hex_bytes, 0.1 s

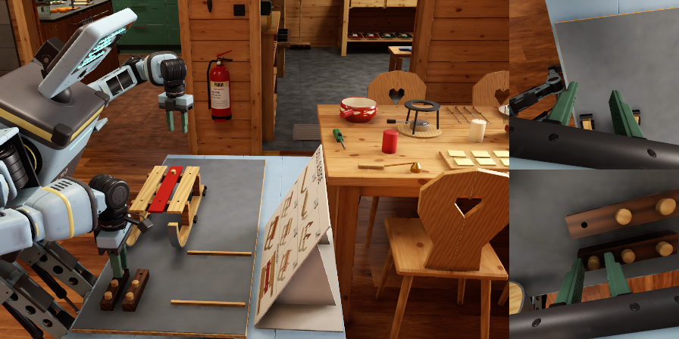R -335 726 1007, 0 100 0, -6 0 -100, 28. L -276 609 1657, 0 100 -1, 92 0 -39, 44. Base. Camera 777, -1 42 91, 100 1 0

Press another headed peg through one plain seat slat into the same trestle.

800800800800800800FF28008008008008008009AA800800800
